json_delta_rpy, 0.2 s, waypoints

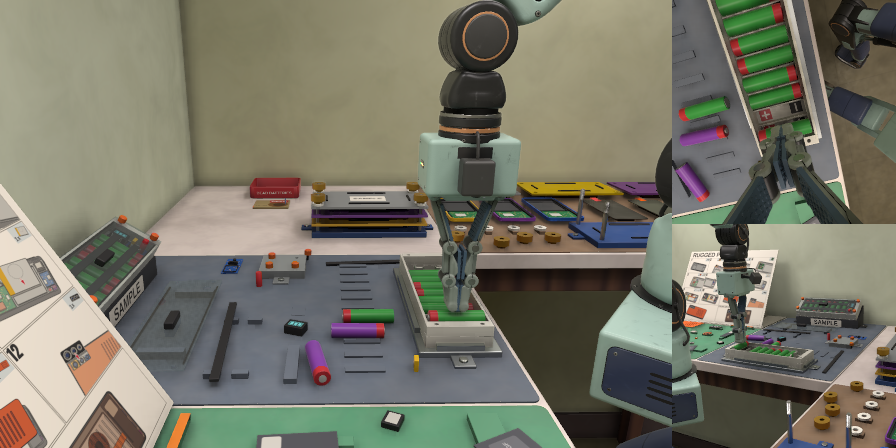R 249 189 886, 0 0 -100, -75 -66 0, 0. Base. Camera -9 705 1146, 62 -72 -30, -76 -65 0

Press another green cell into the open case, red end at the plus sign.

{"arm": {"position": {"x": 0.9, "y": -2.0, "z": -8.0}}, "base": {"forward": 0.2, "left": -0.2, "turn_left": 0.0}}
